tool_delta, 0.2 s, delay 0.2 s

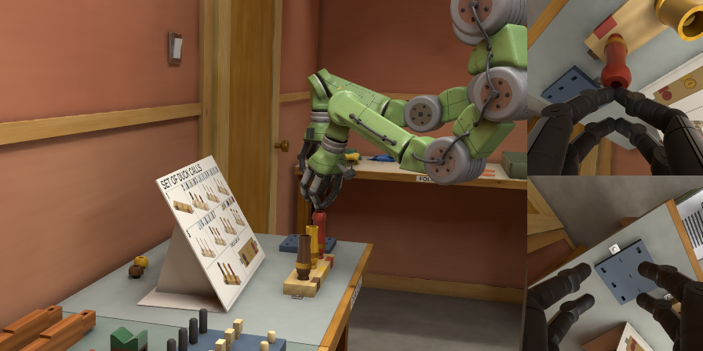R 165 283 1864, 0 100 0, 70 0 -71, 46, tips 18 -31 147, 18 31 147, -18 31 146, -18 -31 147. L 138 313 1607, -21 93 31, -82 0 -57, 0, tips 18 5 146, 18 -7 147, -18 -5 147, -18 6 146. Base. Camera 1301, 0 15 99, 100 -3 0

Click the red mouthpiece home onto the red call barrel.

R501501499500500500501t500500500i500501500m500500500r500500500 L501499499500500500500t500491496i500515493m500516492r500485493 B500500500
